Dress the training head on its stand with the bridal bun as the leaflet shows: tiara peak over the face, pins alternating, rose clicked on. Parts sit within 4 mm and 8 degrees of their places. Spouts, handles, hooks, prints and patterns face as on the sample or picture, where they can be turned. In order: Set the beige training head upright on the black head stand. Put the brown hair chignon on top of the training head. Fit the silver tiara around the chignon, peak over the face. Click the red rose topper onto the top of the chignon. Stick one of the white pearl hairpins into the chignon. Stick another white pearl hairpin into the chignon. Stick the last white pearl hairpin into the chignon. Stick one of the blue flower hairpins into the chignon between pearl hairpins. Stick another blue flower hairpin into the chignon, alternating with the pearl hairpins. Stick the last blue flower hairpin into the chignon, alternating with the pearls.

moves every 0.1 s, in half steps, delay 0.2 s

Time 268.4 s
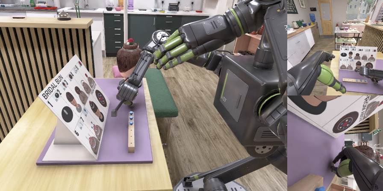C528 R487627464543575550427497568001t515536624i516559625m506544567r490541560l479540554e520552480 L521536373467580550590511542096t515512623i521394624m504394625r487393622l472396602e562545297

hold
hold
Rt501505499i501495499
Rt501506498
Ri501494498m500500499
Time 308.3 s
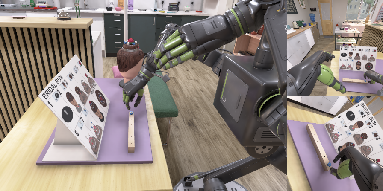C528 R491614438493599512418501443008t515530624i516564625m507544574r490540566l479539560e538550518 L521536373467580550590511542096t515512623i521394624m504394625r487393622l472396602e562545298

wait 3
R503498503
hold
R503498503500502500500
R501498502
hold
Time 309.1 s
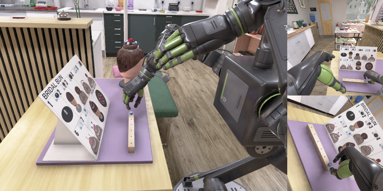C528 R491614438493599512418501443008t515530624i516564625m507544574r490540566l479539560e537550518 L521536373467580550590511542096t515512623i521394624m504394625r487393622l472396602e562545298

hold
R496508498499498498500
R493516495
R495520497
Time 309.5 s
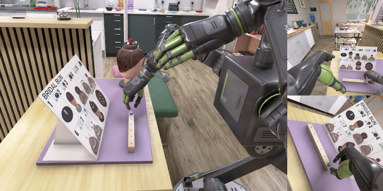C528 R491614438493599512417501444008t515530624i516564625m507544574r490540566l479539560e537550518 L521536373467580550590511542096t515512623i521394624m504394625r487393622l472396602e562545298

R499518498
R500518500
R501514502
R501508502
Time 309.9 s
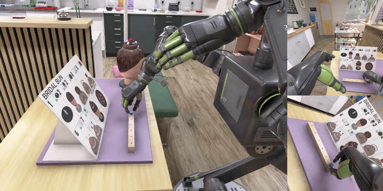C528 R490619438494599511418501443008t515530624i516564625m507544574r490540566l479539560e536552517 L521536373467580550590511542096t515512623i521394624m504394625r487393622l472396602e562545298

hold
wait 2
Rt500504500i500496500
hold
Ri500495500
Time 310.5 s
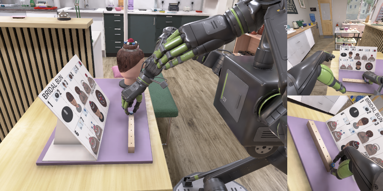C528 R490620438494599511418501443008t515530624i516564625m507544574r490540566l479539560e535553517 L521536373467580550590511542096t515512623i521394624m504394625r487393622l472396602e562545298

Rt500501500i500498500
Rt500505498i501494498m500500499r500500499l500500499
Rt501510497i502491497m500500497r500500497l501500497
Ri502491497
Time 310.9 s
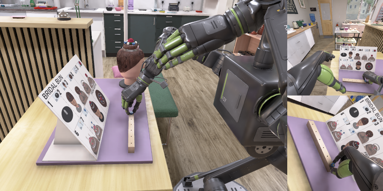C528 R490620438494599511418501443005t515532625i515561626m507544574r490540566l479539560e535553517 L521536373467580550590511542096t515512623i521394624m504394625r487393622l472396602e562545298

Rt501511497i502490497m500500497r500500497
Ri501490497m500500497r500500497l501501497
Rm500500497
Rm500500497r500500497
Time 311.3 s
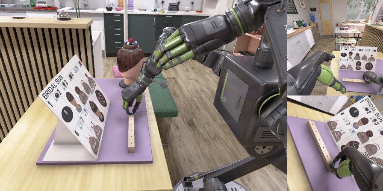C528 R489620438494599511418501443004t515533624i516560625m507544571r490540563l479539557e535553517 L521536373467580550590511542096t515512623i521394624m504394625r487393622l472396602e562545298

Rm500500497r500501497l500500498
hold
Rm500500497r500501497l500500498
hold
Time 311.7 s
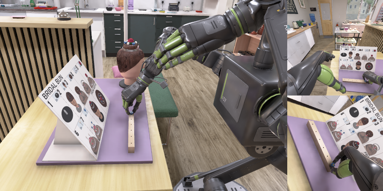C528 R490620438494599511418501443004t515533624i516560625m507544567r490540559l479540554e535553517 L521536373467580550590511542096t515512623i521394624m504394625r487393622l472396602e562545298

R501490502e503488497
R501478502m500501498r499501499l500501499
R502468499
R502462499
R501456504r500502499l500501499
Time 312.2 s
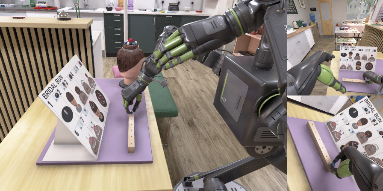C528 R489618438494599511418501443004t515533624i516560625m507544564r490541557l479540552e536551517 L521536373467580550590511542096t515512623i521394624m504394625r487393622l472396602e562545298

R502452509500502500500
R502444522500506500500
R503436539500508500500
R503430554500512500500e542478533
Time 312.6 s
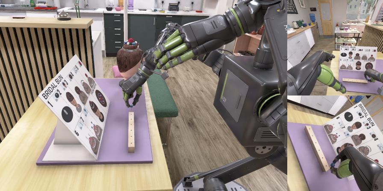C528 R490610438494599511417501444004t515533624i516560625m507545563r490543556l478542551e538548518 L521536373467580550590511542096t515512623i521394624m504394625r487393622l472396602e562545298

R504430569502516499500e549482538
R506430577503518500500e552488538
R506434583503518500500
R507436585502520499500t501511497i502489497
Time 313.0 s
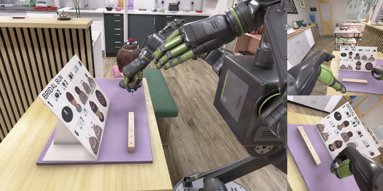C528 R490595449495599512413501451004t515533624i516560625m507545563r490543556l478542551e547544525 L521536373467580550590511542096t515512623i521394624m504394625r487393622l472396602e562545297

R507438587502522499500
R507440587503522500500
R507442587503522500500
R507444587502522499500e536502519
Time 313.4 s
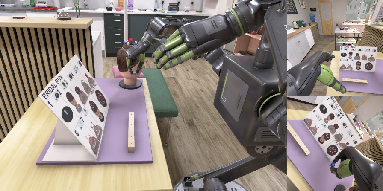C528 R491582468496599513406501465004t516533624i516560626m507545563r490543556l478542551e558545533 L521536373467580550590511542096t515512623i521394624m504394625r487393622l472396602e562545297

R507444587502524499500e534500516
R507446587503526500500e529500513
R505446589503526500500
R504448590502526499500
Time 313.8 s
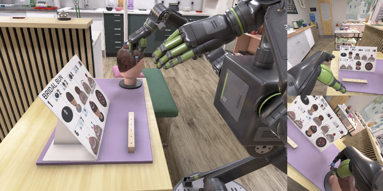C528 R493569487499599515402502481004t516533624i516560626m507545563r490543556l478542551e566546538 L521536373467580550590511542096t515512623i521394624m504394625r487393622l472396602e562545297

R505450591502526499500
R503452593503528500500
R499456594503530500500e509488498
R491466593503532500500
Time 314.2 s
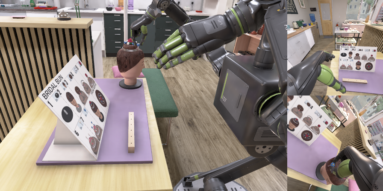C528 R494558507502599515400502501004t516533624i516560626m507545563r490543556l478542551e570547540 L521536373467580550590511542096t515512623i521394624m504394625r487393622l472396602e562545297

R482476595503534500500
R475494583500530500500
R468512565500524503500
R469520544500518503500
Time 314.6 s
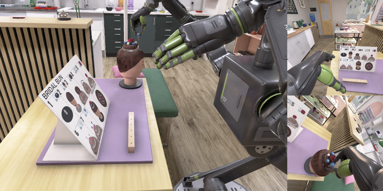C528 R492551528506599515403502525004t516533624i516560626m507545563r490543556l478542551e571545539 L521536373467580550590511542096t515512623i521394624m504394625r487393622l472396602e562545297

R475520526500510503500
R483514511
R494504502501502502500
hold
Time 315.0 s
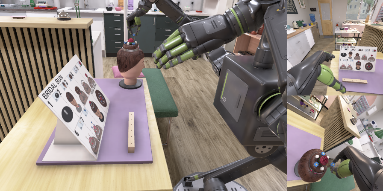C528 R485555539507599513407501538004t516533624i516560626m507545563r490543556l478542551e568546538 L521536373467580550590511542096t515512623i521394624m504394625r487393622l472396602e562545297

R502498496
hold
R500500497500500503500
R502502496498500504500
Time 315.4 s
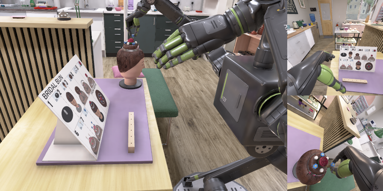C528 R485555540506599513408501539004t516533624i516560626m507545563r490543556l478542551e568546539 L521536373467580550590511542096t515512623i521394624m504394625r487393622l472396602e562545297

R502506496498500504500
R502508496
R500508497498500501500
R500508497
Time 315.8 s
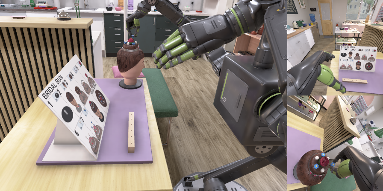C528 R485557539504599512408499539004t516533624i516560626m507545563r490543556l478542551e569547539 L521536373467580550590511542096t515512623i521394624m504394625r487393622l472396602e562545297

R502508499
R502508499
R502510499
R502510499
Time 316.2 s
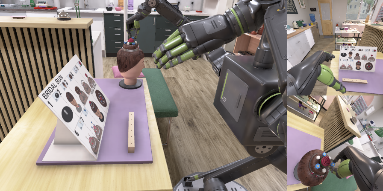C528 R485559539503599511408499539004t516534624i516560626m507545563r490543556l478542551e569549540 L521536373467580550590511542096t515512623i521394624m504394625r487393622l472396602e562545297

R502510499e507500502
R500510497
R500508497
R499510498
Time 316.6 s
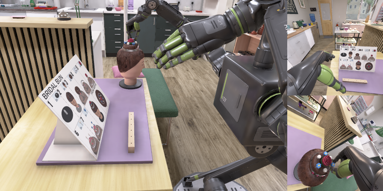C528 R485561539504599511408499539004t515534624i516560626m507545563r490543556l478542551e570550541 L521536373467580550590511542096t515512623i521394624m504394625r487393622l472396602e562545297

R500510500
R502510499
R502506499
R500504497
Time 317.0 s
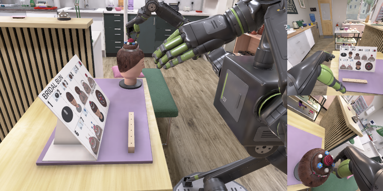C528 R485564539503599511408499539004t515534624i516560626m507545563r490543556l478542551e571551541 L521536373467580550590511542096t515512623i521394624m504394625r487393622l472396602e562545298

hold
Rt502510497i501489496
hold
Rt502505499i501494498
R502502499t501500500i501500500
R500500500t500498500i500502500
Rt500497500i500503500
R500500497
